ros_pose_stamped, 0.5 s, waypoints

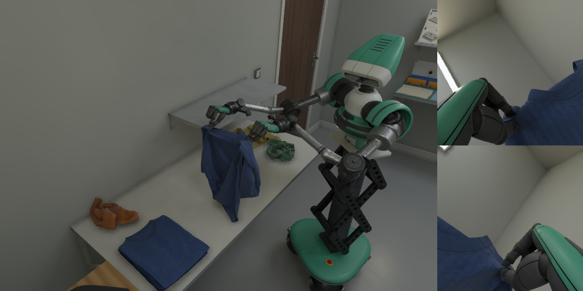R 790 -75 455, 71 40 -58, 51 29 81, 0, tips 14 31 124, 18 43 123, 6 45 63, -10 43 56, -22 42 51. L 646 114 458, 78 24 -58, -55 -17 -82, 0, tips 13 -34 124, 17 -50 125, 6 -45 63, -10 -43 56, -22 -42 51. Base. Camera 1034 1246 1170, -18 -83 -53, -97 22 -2
right_pose: {position: {x: 0.7904, y: -0.0749, z: 0.4548}, orientation: {x: 0.446, y: 0.770, z: 0.393, w: 0.231}}
right_gripper: {position: 0.0000}
right_thumb: {thumb_x: 0.0138, thumb_y: 0.0306, thumb_z: 0.1244}
right_index: {index_x: 0.0182, index_y: 0.0434, index_z: 0.1230}
right_middle: {middle_x: 0.0061, middle_y: 0.0448, middle_z: 0.0631}
right_ring: {ring_x: -0.0101, ring_y: 0.0426, ring_z: 0.0557}
right_little: {little_x: -0.0220, little_y: 0.0417, little_z: 0.0509}
left_pose: {position: {x: 0.6460, y: 0.1145, z: 0.4576}, orientation: {x: -0.715, y: 0.527, z: -0.272, w: 0.370}}
left_gripper: {position: 0.0000}
left_thumb: {thumb_x: 0.0126, thumb_y: -0.0344, thumb_z: 0.1243}
left_index: {index_x: 0.0168, index_y: -0.0499, index_z: 0.1252}
left_middle: {middle_x: 0.0064, middle_y: -0.0448, middle_z: 0.0628}
left_ring: {ring_x: -0.0100, ring_y: -0.0432, ring_z: 0.0558}
left_little: {little_x: -0.0218, little_y: -0.0416, little_z: 0.0510}
base: {forward: 0.0000, left: 0.0000, turn_left: 0.000}

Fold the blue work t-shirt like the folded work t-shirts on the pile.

right_pose: {position: {x: 0.7858, y: -0.0770, z: 0.4472}, orientation: {x: 0.447, y: 0.771, z: 0.391, w: 0.230}}
right_thumb: {thumb_x: 0.0174, thumb_y: 0.0531, thumb_z: 0.1169}
right_index: {index_x: 0.0211, index_y: 0.0269, index_z: 0.1146}
right_ring: {ring_x: -0.0105, ring_y: 0.0420, ring_z: 0.0562}
right_little: {little_x: -0.0216, little_y: 0.0417, little_z: 0.0509}
left_pose: {position: {x: 0.6413, y: 0.1122, z: 0.4499}, orientation: {x: -0.716, y: 0.528, z: -0.271, w: 0.368}}
left_gripper: {position: 0.0001}
left_thumb: {thumb_x: 0.0170, thumb_y: -0.0556, thumb_z: 0.1169}
left_index: {index_x: 0.0207, index_y: -0.0298, index_z: 0.1160}
left_middle: {middle_x: 0.0064, middle_y: -0.0443, middle_z: 0.0632}
left_ring: {ring_x: -0.0100, ring_y: -0.0428, ring_z: 0.0557}
left_little: {little_x: -0.0212, little_y: -0.0410, little_z: 0.0515}
